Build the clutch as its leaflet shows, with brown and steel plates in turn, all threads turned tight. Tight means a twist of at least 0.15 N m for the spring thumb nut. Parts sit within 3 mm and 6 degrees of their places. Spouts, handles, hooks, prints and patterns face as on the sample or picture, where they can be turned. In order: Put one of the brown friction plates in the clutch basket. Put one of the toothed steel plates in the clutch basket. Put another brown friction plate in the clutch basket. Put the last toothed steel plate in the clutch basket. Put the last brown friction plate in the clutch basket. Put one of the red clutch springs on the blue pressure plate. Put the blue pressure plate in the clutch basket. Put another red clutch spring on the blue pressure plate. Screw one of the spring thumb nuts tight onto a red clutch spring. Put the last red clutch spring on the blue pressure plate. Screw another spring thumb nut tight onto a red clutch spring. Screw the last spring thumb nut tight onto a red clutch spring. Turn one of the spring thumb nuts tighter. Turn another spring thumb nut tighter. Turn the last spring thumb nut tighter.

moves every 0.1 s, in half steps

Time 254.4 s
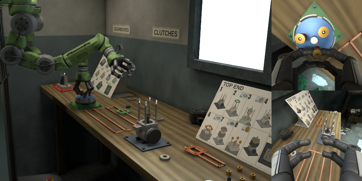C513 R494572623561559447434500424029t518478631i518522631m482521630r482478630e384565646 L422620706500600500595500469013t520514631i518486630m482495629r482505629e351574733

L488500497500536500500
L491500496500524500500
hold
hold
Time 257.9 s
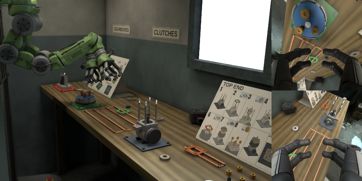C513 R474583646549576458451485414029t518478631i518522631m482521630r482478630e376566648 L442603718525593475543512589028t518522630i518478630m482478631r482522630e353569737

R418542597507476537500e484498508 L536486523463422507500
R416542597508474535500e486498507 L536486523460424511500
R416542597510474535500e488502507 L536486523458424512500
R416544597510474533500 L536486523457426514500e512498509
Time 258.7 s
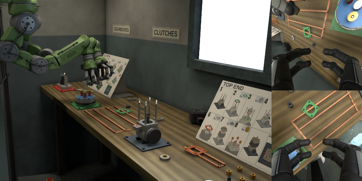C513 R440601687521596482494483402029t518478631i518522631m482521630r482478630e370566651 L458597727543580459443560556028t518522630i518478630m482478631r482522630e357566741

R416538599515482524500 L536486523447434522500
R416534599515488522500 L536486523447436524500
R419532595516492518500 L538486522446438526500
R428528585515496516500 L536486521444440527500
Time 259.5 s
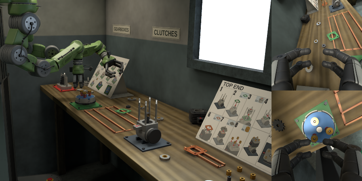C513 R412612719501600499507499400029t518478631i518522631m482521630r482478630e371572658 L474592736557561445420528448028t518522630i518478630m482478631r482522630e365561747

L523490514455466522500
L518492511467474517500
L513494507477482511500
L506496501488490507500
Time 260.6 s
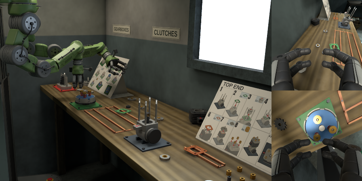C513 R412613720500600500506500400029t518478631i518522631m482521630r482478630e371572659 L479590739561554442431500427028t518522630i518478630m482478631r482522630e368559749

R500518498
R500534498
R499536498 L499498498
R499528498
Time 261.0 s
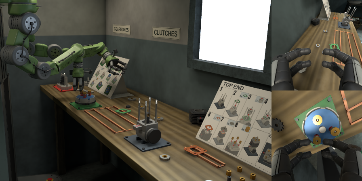C513 R412618720500600500507500400029t518478631i518522631m482521630r482478630e371575658 L479590739561554442431500427028t518522630i518478630m482478631r482522630e368559749

R499516498
hold
hold
Rt500503500i500497500m500497500r500502500
Rt500505500i500495500m500495500r500505500 L499500498
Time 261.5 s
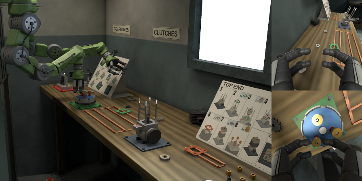C513 R412620720500600500507500400028t518478631i518522631m482521630r482478630e370576658 L479590739561554442431500428028t518522630i518478630m482478631r482522630e368559749

Ri500495500
Rt500504500i500495500m500495500r500505500
Ri500495500m500495500r500505500
Rt500498500i500500499m500495500r500505500
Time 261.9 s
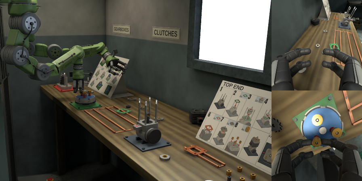C513 R412620720500600500506500400019t518483631i518517631m482515630r482484630e370576658 L479590738561554442431500428028t518522630i518478630m482478631r482522630e368559749

Ri500501499m500495500r500505500
Rm500495500r500505500
Rt500499500m500495500r500505500
Rm500495500r500505500
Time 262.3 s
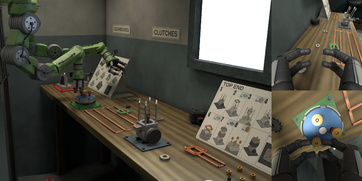C513 R412620720500600500506500400022t518481631i518518630m482509631r482490630e370576658 L479590738561554442431500428028t518522630i518478630m482478631r482522630e368559749

Rm500495500r500505500
Rm500496500r500505500
Rt500511495i500488494m500489493r500511493
Rt500519490i500476486m500479483r500521483
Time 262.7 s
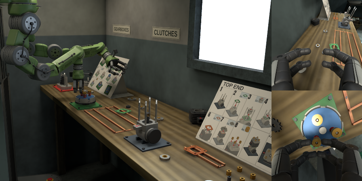C513 R412620720500600500506500400019t518482630i518517630m482506631r482494631e370576658 L479590738561554442431500428028t518522630i518478630m482478631r482522630e368559749

Rt500523486i500470478m500472474r500528474
Ri500471479r500527476
R498498500500502500500i500470479m500472476
R500498502500516500500
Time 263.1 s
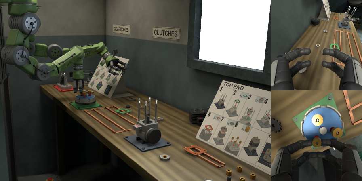C513 R412620720500600500505500400014t518486629i518516629m482505629r482495629e370576658 L479590739561554442431500427028t518522630i518478630m482478631r482522630e368559749

R499498504500532498500
R499498504500542498500
R499498506500544500500
R501498506500544500500
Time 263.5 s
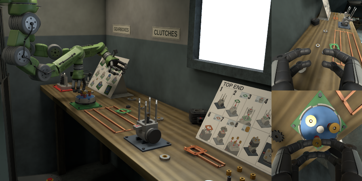C513 R412620722500600500476500403014t517486629i518516629m482505629r482495629e371577659 L479590739561554442431500427028t518522630i518478630m482478631r482522630e368559749

R501498504500544500500
R501498504500544500500
R501498504500542500500
R500498502500526500500
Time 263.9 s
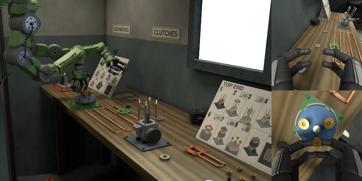C513 R413620723500600500448500414014t517486629i518516629m482505629r482495629e372579661 L479590739561554442431500427028t518522630i518478630m482478631r482522630e368559749

hold
hold
R500498500500516498500
R501498502500532500500
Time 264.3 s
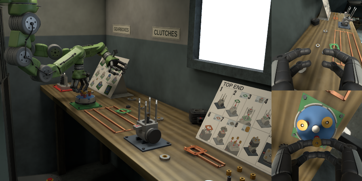C513 R413620723500600500441500419014t517486629i518516629m482505629r482495629e372579661 L479590739561554442431500427028t518522630i518478630m482478631r482522630e368559749

R501498502500540500500
R501498502500540500500
R501498502500538500500
R501498502500536500500
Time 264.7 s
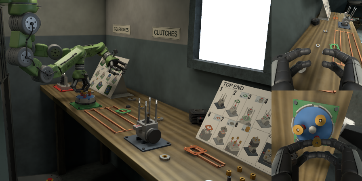C513 R414620724500600500421500438014t517486630i518516629m482505629r482495629e373580662 L479590739561554442431500427028t518522630i518478630m482478631r482522630e368559749

R500498502500524500500
R498498500
hold
hold
Rt501511494i499483491m500484489r500516490
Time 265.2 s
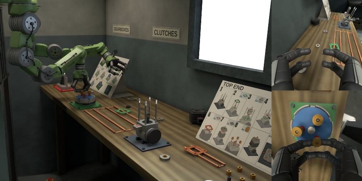C513 R414620724500600500417500444014t517486630i518516629m482505629r482495629e373580663 L479590739561554442431500428028t518522630i518478630m482478631r482522630e368559749

Rt500499500i500499500m500499500r500501500
Ri500500501m500501500r500499500
Rt500499499i500501500
Rt500499499i500501499m500501499r500499499
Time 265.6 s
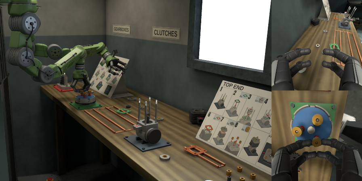C513 R414620724500600500417500444020t518483630i518518630m482507630r482493630e373580663 L479590739561554442431500428028t518522630i518478630m482478631r482522630e368559749

Rt500498499i500502499m500502499r500498499
Rt500492500i500508500m500512500r500488500
Rt500492501i500509500m500514501r500487501
Rt501496501i500505501m500512501r500489501
Rt501501500i500500501
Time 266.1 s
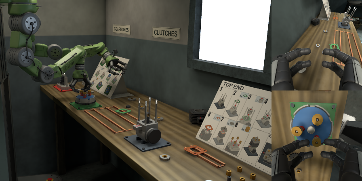C513 R414620724500600500417500444035t518475630i518526630m482519631r482481630e373580663 L479590739561554442431500427028t518522630i518478630m482478631r482522630e368559749

Rt501503500i500497500
Ri500496500r500499500
R497498497500480498500
R492498492500442498500
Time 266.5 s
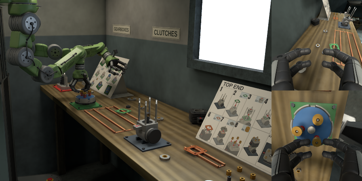C513 R414620724500600500420500440028t519478630i518522631m482521631r482479630e373580662 L479590739561554442431500428028t518522630i518478630m482478631r482522630e368559749

R489500487500414500500
R491500485500404500500
R493498486500402500500
R496498484500402500500
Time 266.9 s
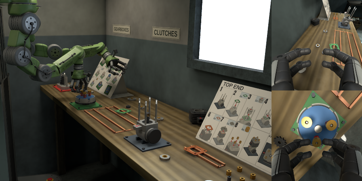C513 R412620722500600500472500404028t519478630i518521631m482521631r482479630e371578659 L479590738561554442431500428028t518522630i518478630m482478631r482522630e368559749

R497498487500424500500
R498500493500460500500
R499500498
hold
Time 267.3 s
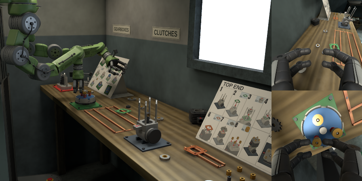C513 R412620720500600500508500400028t519478630i518521631m482521631r482479630e370576658 L479590738561554442431500428028t518522630i518478630m482478631r482522630e368559749

hold
R499498498
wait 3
Rt500505500i500495500m500495500r500505500
hold
Ri500495500m500495500r500505500
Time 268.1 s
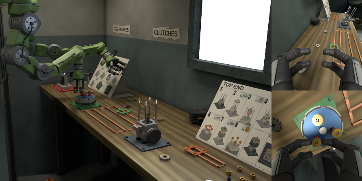C513 R412620720500600500507500400021t519482631i518518631m482518631r482482631e370576658 L479590739561554442431500428028t518522630i518478630m482478631r482522630e368559749

Rt500503500i500498500m500495500r500505500
Rt500498500i500500499m500495500r500505500
Rm500495500r500505500
Rm500495500r500505500
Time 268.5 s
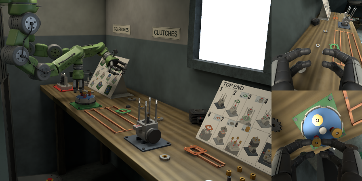C513 R412620720500600500507500400021t519481631i518518631m482513631r482487631e370576658 L479590738561554442431500428028t518522630i518478630m482478631r482522630e368559749

Rm500495500r500505500
Rm500495500r500505500
Rm500495500r500505500
Rt500505498i500495498m500495497r500505497
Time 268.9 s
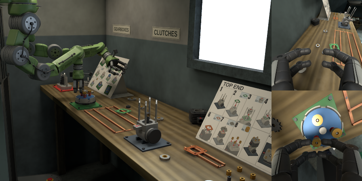C513 R412620720500600500507500400022t519480631i518518630m482507631r482493631e370576658 L479590738561554442431500428028t518522630i518478630m482478631r482522630e368559749

Rt500514494i500483491m500484489r500515489
Rt500520488i500473482m500476478r500524479
Rt500520487i500471479m500474476r500526477
R498498500500510500500t499521487i500470479m500473477r500527478
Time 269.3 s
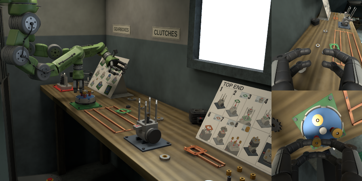C513 R412620720500600500507500400015t520485629i518516629m482505629r482495628e370576658 L479590739561554442431500427028t518522630i518478630m482478631r482522630e368559749

R498498501500526500500
R497498503500540498500
R497498505500544498500t501520487
R495498505502544500500
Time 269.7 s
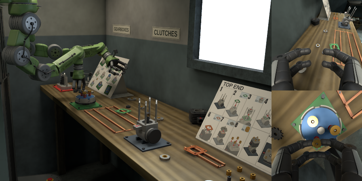C513 R413620721500600500484500401014t517486630i518516629m482505629r482495629e371577659 L479590739561554442431500427028t518522630i518478630m482478631r482522630e368559749

R495498505502544500500
R497498505500546500500
R499498506500546500500
R497498503500536500500
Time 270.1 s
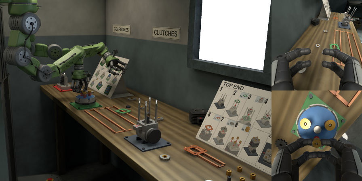C513 R413620722500600501455501411014t520486630i518515629m482505629r482495629e372579660 L479590738561554442431500427028t518522630i518478630m482478631r482522630e368559749

R495498503500520500500
hold
hold
R495498503500516500500
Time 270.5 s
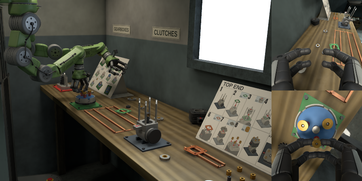C513 R413620723500600501447501415014t520486630i518515629m482505629r482495629e372579660 L479590738561554442431500428028t518522630i518478630m482478631r482522630e368559749

R497498503500532500500
R499498506500540500500
R499498506500542500500
R499498506500542500500
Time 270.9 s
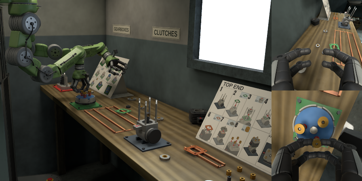C513 R414620723500600501429501430014t520486630i518515629m482505629r482495629e373580661 L479590738561554442431500428028t518522630i518478630m482478631r482522630e368559749

R499498506500538500500
R499498504498526500500
hold
R496498499500504500500
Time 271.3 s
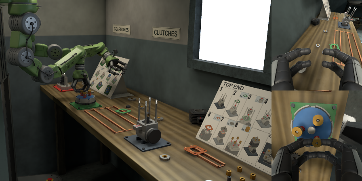C513 R414620724500600500418500443014t520486630i518516629m482505629r482495629e373580662 L479590739561554442431500427028t518522630i518478630m482478631r482522630e368559749

hold
hold
Rt499516490i501476486m500478484r500521484
Rt499506497i500491496m500491495r500508495
Rt500499500i500499500m500499500r500501500
